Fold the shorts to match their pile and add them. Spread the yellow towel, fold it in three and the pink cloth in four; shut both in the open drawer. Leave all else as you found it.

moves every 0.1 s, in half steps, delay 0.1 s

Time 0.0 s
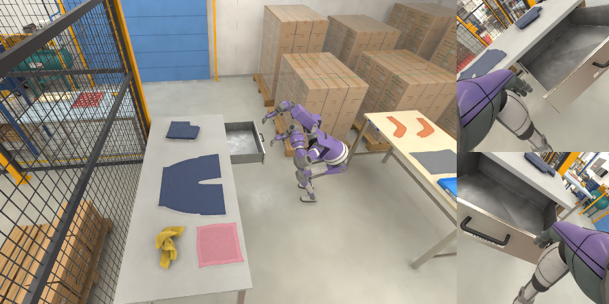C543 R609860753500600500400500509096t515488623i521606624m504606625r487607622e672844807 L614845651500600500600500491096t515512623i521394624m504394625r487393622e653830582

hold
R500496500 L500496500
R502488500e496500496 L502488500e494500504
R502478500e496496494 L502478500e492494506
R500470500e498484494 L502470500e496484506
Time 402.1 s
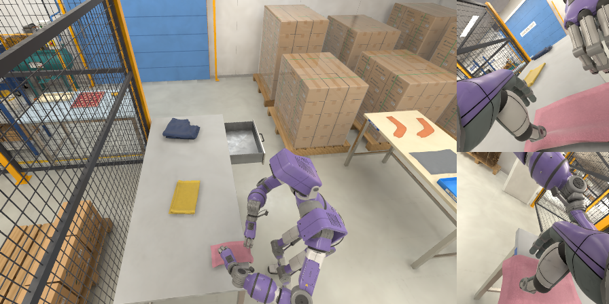C543 R536842422495598483477483404048t515515625i521579625m504578625r487579622e568826517 L500842400480590538541543420049t515485624i521422625m504421625r487421622e586804335

R504496523488510503500 L525494497508490503500
R504498521488510503500 L525498497506490503500
R504498519488510503500 L526500497506488505500
R504500519487510505500 L526500499508490505500
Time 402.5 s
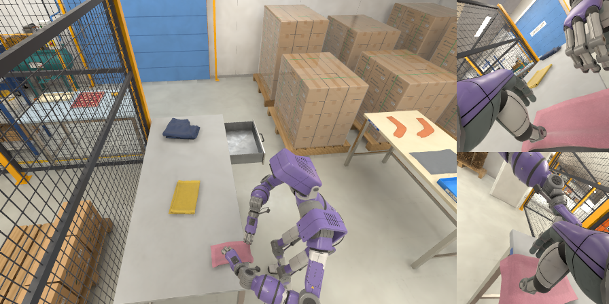C543 R537841427492596474470473408049t515515625i521579625m504579625r487579622e576826525 L506841399474588540547548426050t515486624i521421625m504421625r487420621e594803331

R506500517487510505500 L526500499508490503500
R504502517487510505500 L528502499506490503500
R504504517487510505500 L530502499506490505500
R506504517487510505500 L532502501508490505500
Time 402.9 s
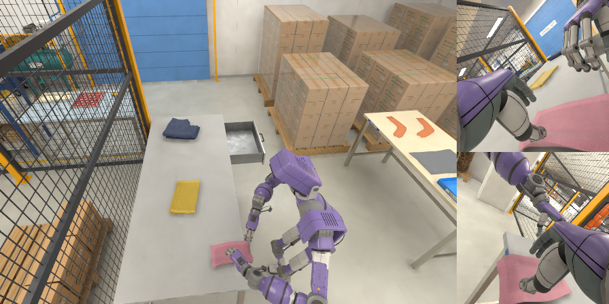C543 R538841430486593466464464414049t515515625i521579625m504579625r487579622e585825530 L511841399469585542551553432050t515486624i521421625m504421625r487420621e602802329

R508504517487510507500 L532504501508490505500
R506504517487510507500 L532506499505490507500
R506504517487510507500 L534506500505490507500
R506506515489510507500 L534504502505490507500
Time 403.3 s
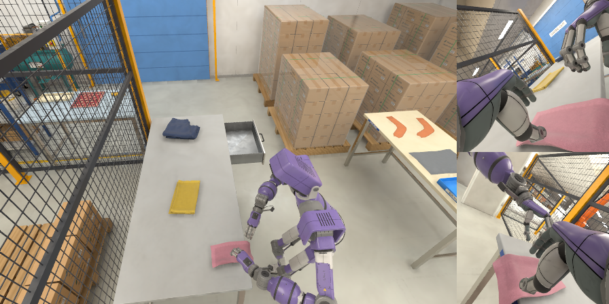C543 R539841433479589459460454421049t515515625i521579625m504579625r487579622e595824535 L518841399462581544554558439050t515486624i521421625m504421625r487420621e611802328

R509506513489510507500 L534506504507490507500
R508506515489510507500 L532506501507490507500
R508508515489510507500 L534506502505490507500
R507508513487510507500 L534506502505492507500e559520530
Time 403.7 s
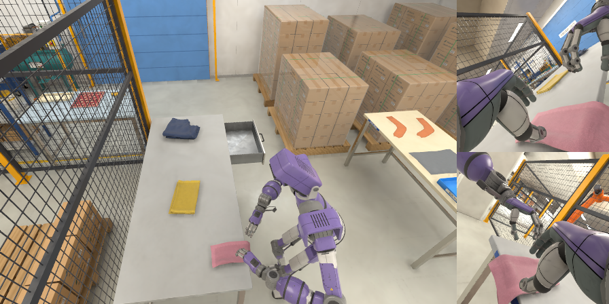C543 R540842436472584453457445429049t515515625i521579625m504579625r487579622e605822538 L525842399454577545555564446050t515486624i521421625m504421625r487420621e623805331

R507508513487508509500 L534508502507492507500e562526541
R507508513489508509500 L534508502507492507500
R509508511489510507500 L532508503507492507500
R509508509489510509500 L532510503507492509500
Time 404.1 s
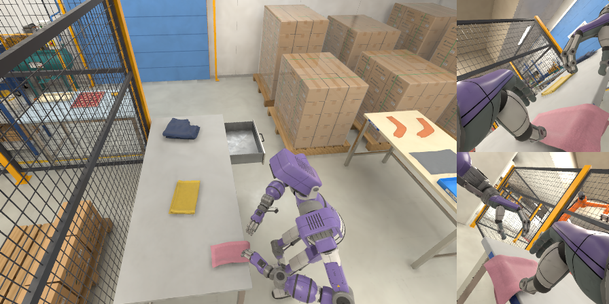C543 R542843439464577448456436437049t515515625i521579625m504579625r487579622e613820540 L532843400448572545555569453050t515486624i521421625m504421625r487420621e636810339

R509510509489508509500 L530510501507492509500
R507510509489508509500 L528510501505492509500
R507512507489508509500 L526512503505492509500
R508512505489508509500 L524512505507494509500
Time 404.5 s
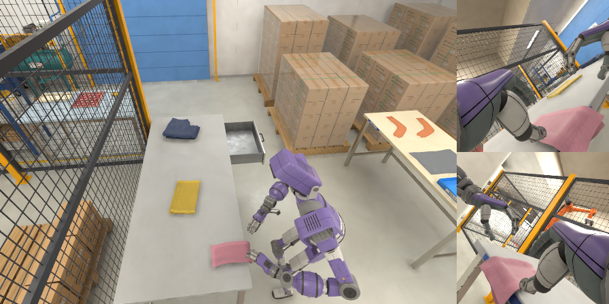C543 R543845441455570444456428446049t515515625i521579625m504579625r487579622e620818539 L539845400440566545553575460050t515486624i521421625m504421625r487420621e649816354

R508514505489508511500 L524512505509494509500
R508514503489508511500 L522514504507494509500
R508516503489506509500 L519518506507494511500
R508520503489506509500 L519518510507494511500
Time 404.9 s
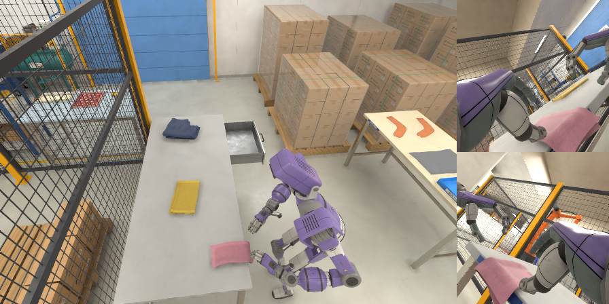C543 R544847442447561441459421455049t515515625i521579625m504579625r487579622e624819537 L544848401434560545549580467050t515486624i521421625m504421625r487420621e656819368

R506522503489508511500 L519520512507494511500
R506522503489508511500 L519522512507494511500
R508524503489506511500 L519526512507494511500
R508528503489506511500 L515528514507496511500
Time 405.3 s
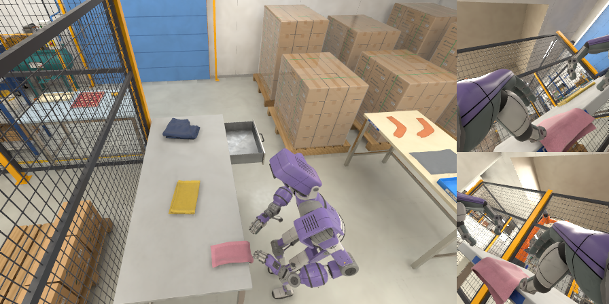C543 R546852443439551440464414464049t515515625i521579625m504579625r487579622e626820534 L548851403427551545543586473050t515486624i521421625m504421625r487420621e659821382

R506530503489506511500 L512528515509496513500
R506530501491506511500 L510530517507496513500e486512533
R506528501491506509500 L508530517507496513500
R504518500495504506500 L505518511
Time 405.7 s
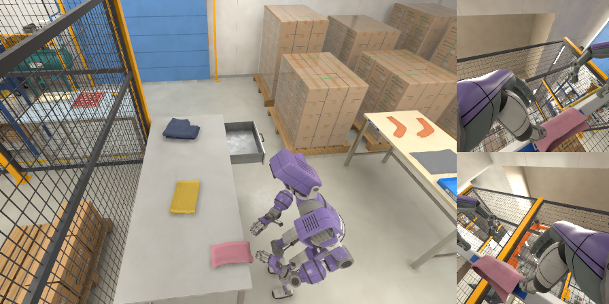C543 R547857443432541439470409473049t515515625i521579625m504579625r487579622e626823529 L551857406421541545536591480050t515486624i521421625m504421625r487420621e657824392

R500506498 L502506502502500502500
R500502500500500500500
R500500500
hold
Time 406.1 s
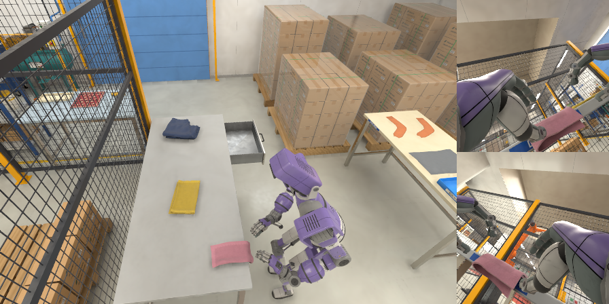C543 R547860443430537439472407475049t515515625i521579625m504579625r487579622e625825527 L551860408419537545532593482050t515486624i521421625m504421625r487420621e655825394

hold
R500502498 L500502500
R500504496500500502500 L500504502i500499500m500499500
R501506492 L500506502502500502500
R501508490498502502500t500499500r500501500 L500508502502500504500
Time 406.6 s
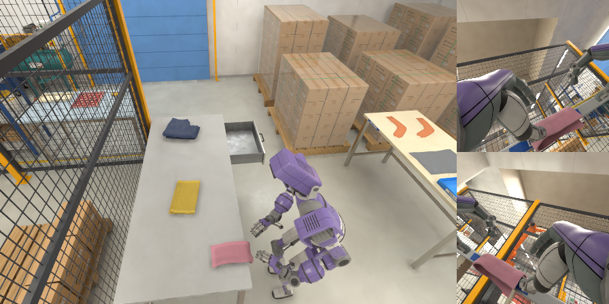C543 R547860443430537439472407476049t515515625i521579625m504579625r487579622e625825527 L551860408419537545533593482050t515486624i521421625m504421625r487420621e655825394

R501510488496502504500 L500510502502498504500
R500512486 L500510502t500501500r500499500
R500512486498500504500 L498512504502500502500
R502514484498500504500i500501500m500501500 L498512504502500504500
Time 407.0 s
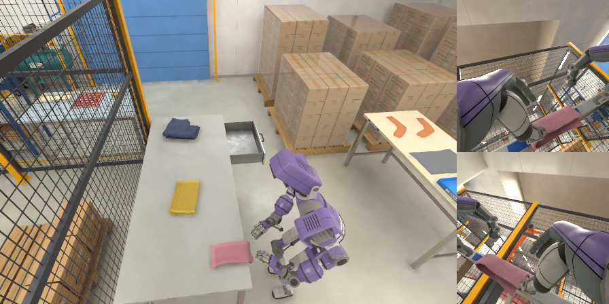C543 R548862440429534439474406478050t515514625i521579625m504579625r487580622e625827523 L551862408417534545530594484050t515486624i521421625m504420625r487420621e653826395

R500514486498502504500 L498510502502498504500
R500512486496502504500 L498510502502498504500i500499500
R500512486 L498512504504500504500
R500510486498500504500t500499500i500501500r500501500 L498512504504500504500
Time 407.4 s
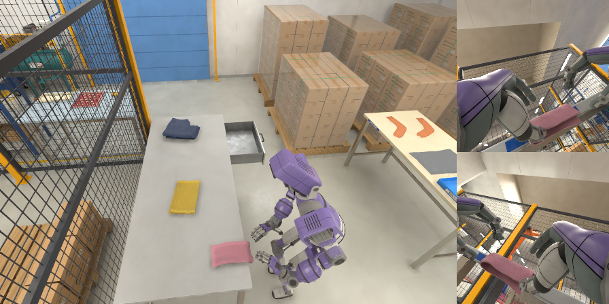C543 R548865437427530439477405480051t515514625i521580625m504580625r487580622e623830518 L551864409416531544527595485051t515486624i521420625m504420625r487420621e650828396

R498512486498500504500 L498510504502500504500
R498512484498502504500 L496510504502498504500t500501500m500499500r500499500
R498512486498502504500 L496512502502498502500
R498512486498500504500t500499500m500501500 L496512502502500504500i500499500m500499500r500499500
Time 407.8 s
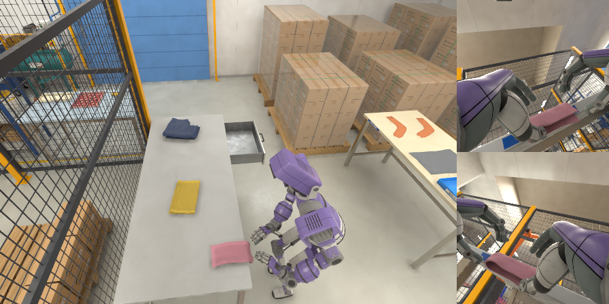C543 R547867434426527439479404482052t515513625i521580625m504580625r487581622e621832514 L550866410415527545524596487052t515487624i521420625m504420625r487419621e647830397

R498512486498500504500 L494510501502500504500
R496510485496502502500t500499500i500501500m500501500r500501500 L494510503502500504500t500501500m500499500r500499500
R493510487496502502500 L494510503502500502500
R493510487498500504500t500499500i500502500m500501500r500502500 L492510501502498502500t500502500i500499500m500499500r500498500
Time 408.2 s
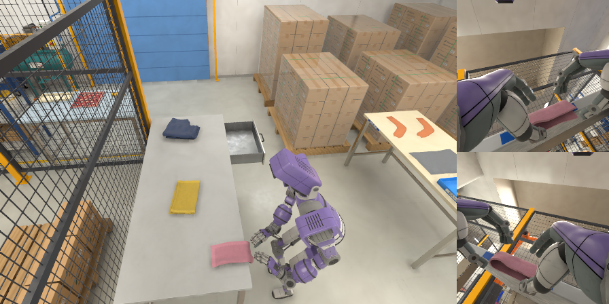C543 R546869431425524439482403485053t515513625i521581625m504581625r487581622e619834509 L549869410414524545521597488053t515487624i521419625m504419625r487419621e643831398

R491510487 L490510501502498502500m500499500r500499500
R489508489498500502500t500498500i500502500m500502500r500502500 L486508500502500502500i500498500m500498500r500499500
R485504492 L484504500r500499500
R482500496t500498500i500502500m500502500r500502500 L484500498t500501500
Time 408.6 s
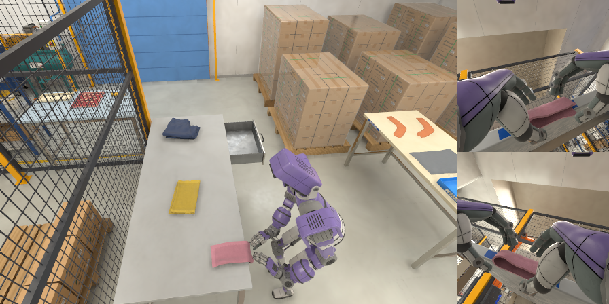C543 R545871428424521438484402487056t515512625i521583625m504582625r487583622e615836505 L546871410413522544519598490056t515489624i521418625m504418625r487417621e640833398

R482500498 L482500498i500499500r500499500
R482500498t500498500m500502500 L482500498t500502500i500499500m500499500r500499500
R480500498i500501500r500501500 L482500498t500501500r500499500e489504493
R482500498t500498500i500502500m500502500r500502500 L482500498t500501500i500499500m500499500r500499500e489504491
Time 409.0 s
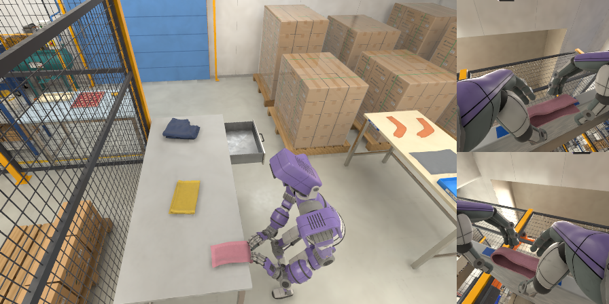C543 R541871427424521438484402487059t515510625i521584625m504584625r487585622e613837503 L542871410413522545519598490058t515490624i521417625m504416625r487416621e637834398

R482498498 L482500498
R482498498t500498500i500502500m500502500r500502500 L482498498t500501500i500499500m500499500r500499500
R482498498 L482498498r500499500
R482500498t500498500i500502500m500502500r500501500 L482500498t500501500i500499500m500499500r500498500
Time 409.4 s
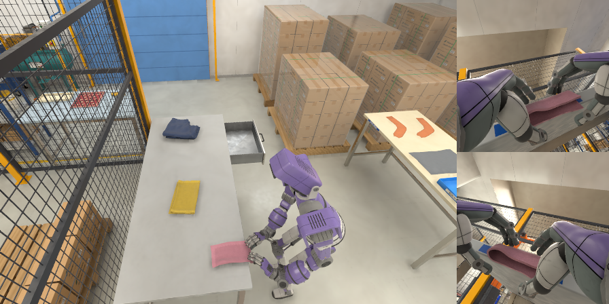C543 R537871427424521438484402487063t515508625i521586625m504586625r487587622e610837503 L539870410413522545519598490060t515491624i521416625m504416625r487415621e634835396

R482498498i500501500r500501500 L482500498t500501500r500499500
R482496498t500502500i500497500m500497500r500498500 L484498498t500499500i500501500r500502500
R488492499t500506500i500496500m500498500r500494500 L490494499t500495500i500503500m500502500r500507500
R496488500t500501500i500498500r500498500 L496490500t500498500r500502500
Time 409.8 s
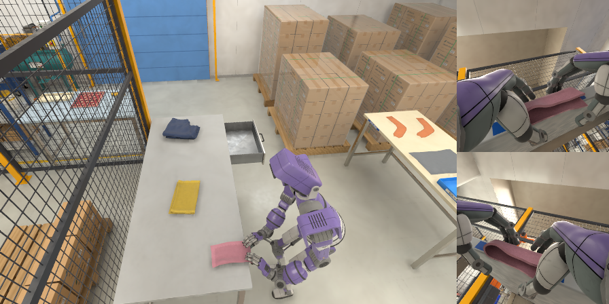C543 R533871426424521438484402487065t515507625i521587625m504587625r487588622e608837502 L535870409413522545519598490062t515491624i521415625m504415625r487414621e631836396

R504484502t500504500i500495500m500495500r500495500 L502486498t500496500i500505500m500505500r500504500
R510484503t500504500i500495500m500492500r500495500 L508484499t500496500i500505500m500505500r500505500
R512488503t500509500i500495500m500495500 L512486499i500505500m500505500
R512490503t500505500i500493500m500494500r500495500 L514488501t500494500i500505500m500505500r500505500
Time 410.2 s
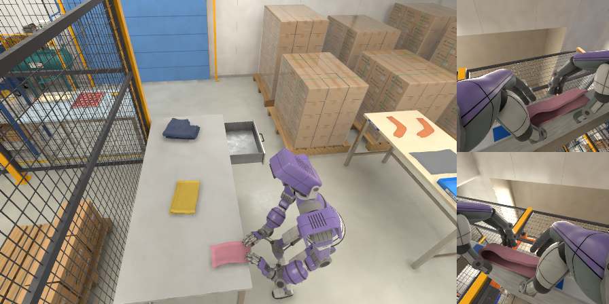C543 R533868427424521438484402487055t515511625i521581625m504581625r487581622e610837504 L535867409413522545520598490052t515487625i521420625m504419625r487420621e633835396

R512490503t500509500i500495500m500495500r500495500 L512490501t500496500i500505500m500505500r500505500
R510490501t500505500i500495500m500495500r500495500 L508490499500500502500t500494500i500505500m500505500r500505500
R506490501i500495500m500495500r500494500 L506492499i500504500m500505500r500505500
R504494500t500504500i500495500m500495500r500494500 L504494500t500496500i500504500m500505500r500504500
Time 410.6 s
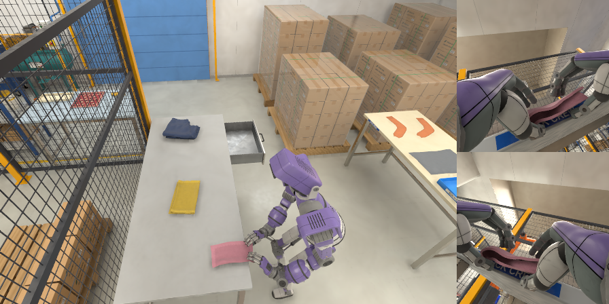C543 R535865427424521438484402487039t515520625i521575625m504575625r487575622e612836506 L537865409413522544519598490040t515481625i521427625m504425625r487427621e637834397

Rt500501500i500498500m500498500r500495500 Lt500496500i500504500m500505500
Rt500510498i500495499m500498499r500495500 Lt500495499i500502500m500501500r500504500
Rt500502500i500498500m500498500r500499500 Lt501485497i500507499m500503499r500505500
Rt500507498i500496499m500497499r500497500 Lt500498500i500501500m500501500r500501500
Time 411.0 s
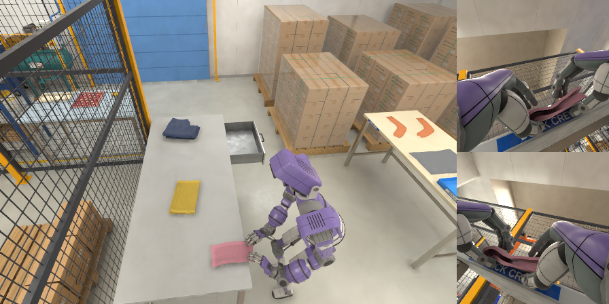C543 R536865427424521438484402487031t515524624i521570625m504571625r487568622e613836506 L538864409413521544519598490030t515476624i521431625m504431625r487431621e638834397

Rt500498500i500500501m500499500r500502500 Lt500495499i500503499m500503499r500503500
Lt500494499i500504499m500504500r500504500
Lt500496499i500503500m500503500
Rt500498501 Lt500499500
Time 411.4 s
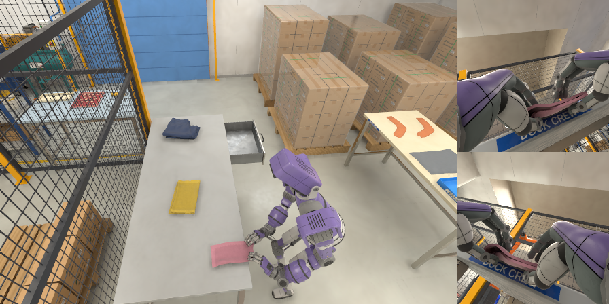C543 R536865427424521438484402487026t515527624i521568626m504568625r487568622e613836506 L538864409413521544519598490019t516468623i521435624m504434624r487436622e637834397

Lt499502501r500502500
Lt499502501r500502500
Lm500501500r500502500
Lt500501500r500502500
